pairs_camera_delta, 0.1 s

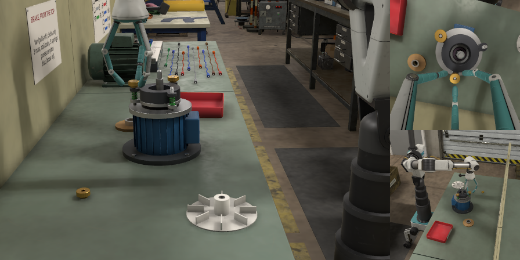R -150 -121 1221, 1 95 32, -28 31 -91, 43, tips 0 -28 199, 24 14 200, -24 14 199. Base. Camera 466, -1 -95 -32

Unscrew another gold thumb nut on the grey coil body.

position x=+0 y=+0 z=+0 rotation rx=+0.0 ry=+0.7 rz=+0.2 grip=+1 thumb thumb_x=+0 thumb_y=-1 thumb_z=+0 index index_x=+0 index_y=+0 index_z=+0 middle middle_x=+0 middle_y=+0 middle_z=+0 | base forward=+0 left=+0 turn_left=+0.0
